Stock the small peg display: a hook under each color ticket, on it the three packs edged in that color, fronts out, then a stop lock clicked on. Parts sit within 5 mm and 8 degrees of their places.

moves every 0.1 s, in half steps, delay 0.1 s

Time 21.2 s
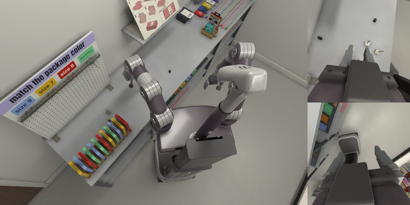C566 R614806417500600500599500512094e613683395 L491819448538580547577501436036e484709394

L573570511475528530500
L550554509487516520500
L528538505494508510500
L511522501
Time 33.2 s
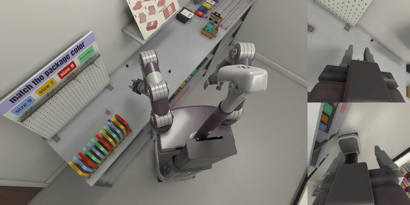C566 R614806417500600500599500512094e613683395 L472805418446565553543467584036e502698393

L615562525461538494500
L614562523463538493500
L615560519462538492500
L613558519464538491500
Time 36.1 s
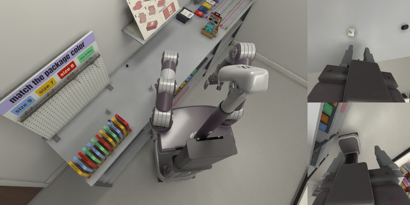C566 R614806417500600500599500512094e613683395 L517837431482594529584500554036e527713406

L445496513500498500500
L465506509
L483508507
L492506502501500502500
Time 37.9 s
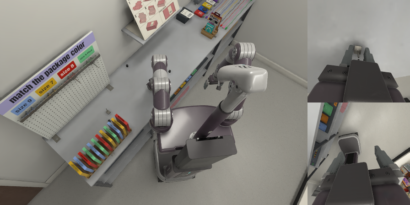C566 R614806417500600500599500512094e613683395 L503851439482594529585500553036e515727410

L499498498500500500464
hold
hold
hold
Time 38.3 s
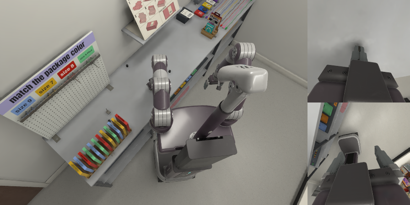C566 R614806417500600500599500512094e613683395 L503851439482594529585500553004e515727410

hold
hold
L506478490
L507452481
L497424472503498503500
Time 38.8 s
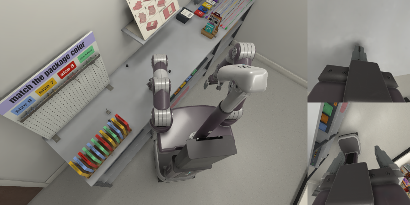C566 R614806417500600500599500512094e613683395 L504848438482594529585500553004e515726410

L477408463506498507500
L441412458509496512500
L408426459515494517500
L391436459520492520500
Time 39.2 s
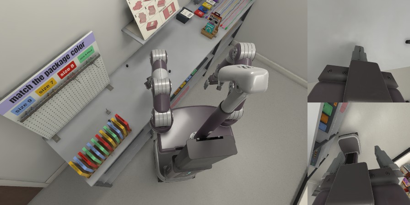C566 R614806417500600500599500512094e613683395 L496830430475591534583502555004e512709404

L387440458522492521500
Re499500498 L387440456522492521500e423476467
L389438456524490520500
L388436454525490522500
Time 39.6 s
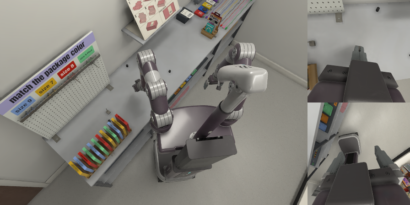C566 R614806417500600500599500512094e613683394 L472816421462580547580504560004e497701395

L389434451525490522500
L391434449527488522500
L393432448527488524500
L395430448528490526500
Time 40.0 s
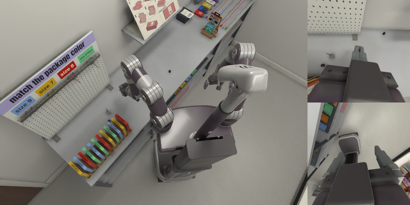C566 R614806417500600500599500512094e613683394 L448803411447563557575503566004e479697382

L396430445528490526500
L399430440530488525500
L401426440530488527500
L402426437529490530500
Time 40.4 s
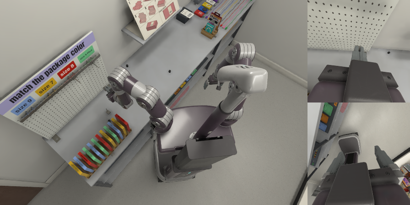C566 R614806417500600500599500512094e613683394 L426788399433538563569502573004e466696364

L406426434529492530500
L411426431531492529500
L413426430529494531500
L414426428529494531500
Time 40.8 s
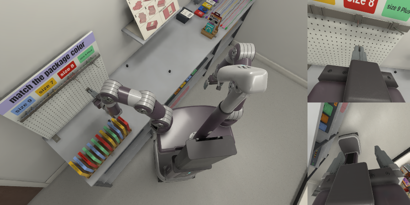C566 R614806417500600500599500512094e613683395 L405772385424508564564500577004e458698348

L416426427529496531500
L416428427527498532500
L419430429525498532500
L424440442522498529500
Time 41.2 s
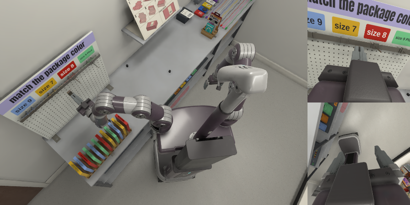C566 R614806417500600500599500512094e613683395 L386757369425477561563499578004e452703335

L431450461519500524500
L445470490512500513500
L462486512
L478494518
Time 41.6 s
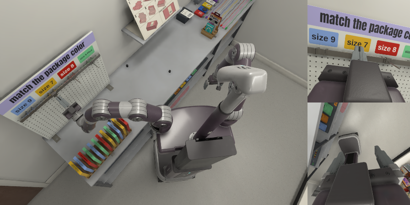C566 R613806417500600500599500512094e613683395 L372748363430459558564500577004e447711330

L490498515
hold
hold
hold
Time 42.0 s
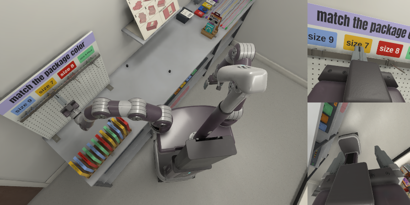C566 R614806417500600500599500512094e613683395 L369748365429459558563500578004e446712332

hold
L502498499501500502500
hold
hold
hold
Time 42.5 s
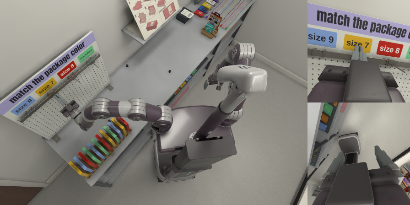C566 R614806417500600500599500512094e613683395 L369748365429459558563500578004e446713332

hold
hold
L506496498
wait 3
L499502502499500502500
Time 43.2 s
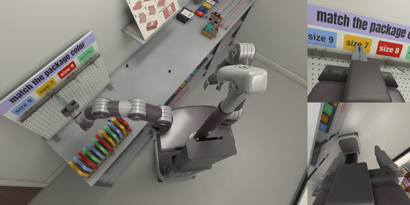C566 R614806417500600500599500512094e613683395 L369748365429459558563500578004e446713332

L495506505
L495510504499500502500
L499510502
L501506502
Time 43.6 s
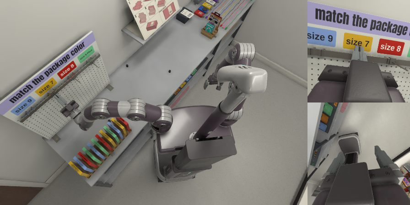C566 R614806417500600500599500512094e613683395 L368750366430459558563502578004e445715333

L499502502
L495498504
L493498506499498498500
L495498505494498493500
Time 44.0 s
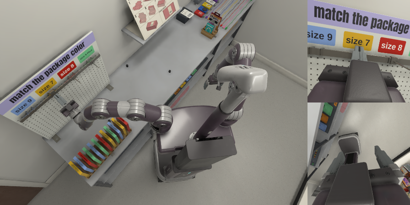C566 R614806417500600500599500512094e613683395 L367751367430458558563502578004e445717333

L495498505488500487500
L495502505490500486500
L499510502494500491500
L504516499
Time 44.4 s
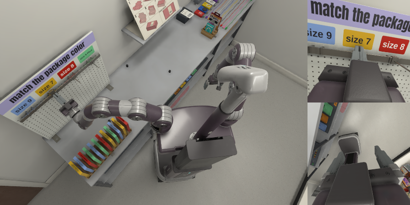C566 R614806417500600500599500512094e613683395 L366752368426468560563502578004e446712333

L503516497
L505516496502500501500
L506512498503500503500
L506506498
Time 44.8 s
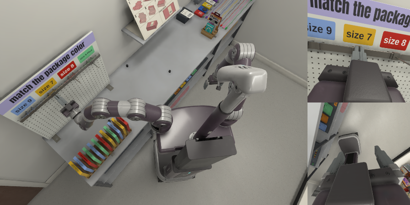C566 R613806417500600500599500512094e613683395 L366756368427468560563502578004e445714333

hold
hold
L505496496500500500532
hold
hold
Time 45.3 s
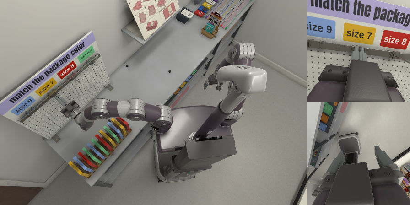C566 R614806417500600500599500512094e613683395 L366757368427468560563502578008e445716333

L502498499
L509498494
L526498481
L547506467496504499500
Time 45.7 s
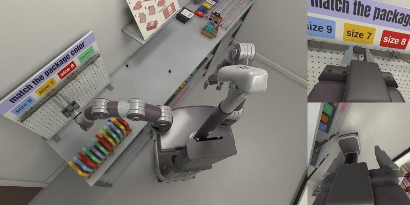C566 R614806417500600500599500512094e613683395 L367757367427468560563502578036e445716333

L567520457486510495500
L572542468474520488500
L561566496460532482500
L549582520451538480500
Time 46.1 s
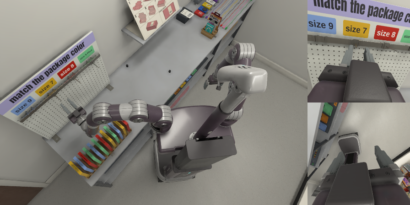C566 R614806417500600500599500512094e613683395 L380761360430478568568506573036e448711324

L540584535447540481500
L539586537445542482500
L541586537445540482500
L544586534445538482500
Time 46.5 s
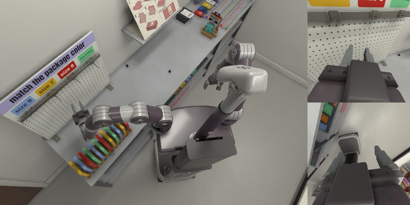C566 R614806417500600500599500512094e613683394 L389780367453516587588517544036e449710321

L548588531444538484500
L549590528444536484500
L553592527442536485500
L556596524443536489500
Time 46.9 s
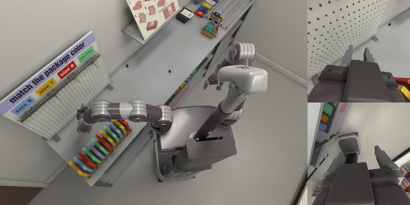C566 R614806417500600500599500512094e613683395 L399800374483556581598516510036e447709329

L562600521442536491500
L560598517445532494500
L557594518449530497500
L546580517461524500500
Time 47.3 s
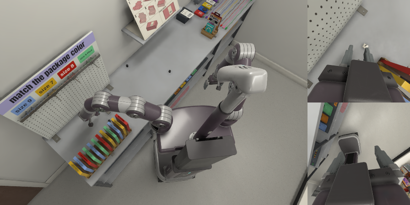C566 R614806417500600500599500512094e613683395 L411822379506585552597506478036e445714343

L532560512475514500500
L519538507488506501500
L509518504
L504506501500500500500
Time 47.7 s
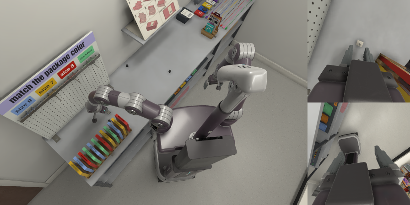C566 R614806417500600500599500512094e613683394 L418837382512594532594500466036e445721354

hold
hold
hold
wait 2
L507516504500498500500
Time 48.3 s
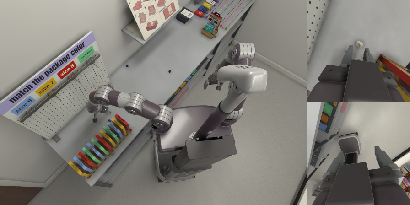C566 R614806417500600500599500512094e613683395 L418838382512594532594500466036e445722354

L511534511500496500500
L511548516500496500500
L511552518
L509540512501498502500
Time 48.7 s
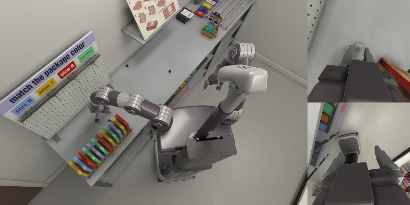C566 R614806417500600500599500512094e613683394 L420845385512594532595499468036e444728356

L506522507
L505508503
hold
hold
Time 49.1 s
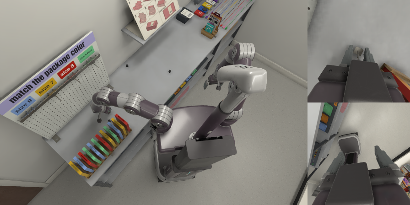C566 R614806417500600500599500512094e613683395 L421851387511594532595500468036e444734358

L499496498500500500464
hold
hold
hold
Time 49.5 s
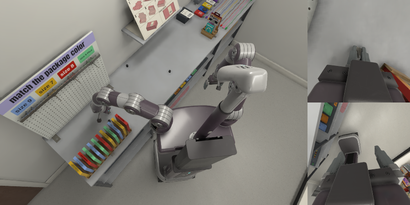C566 R614806417500600500599500512094e613683394 L421851387511594532595500468004e444734358

hold
L502498499
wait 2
L500476492
L495450483502498499500
L486422473505492496500
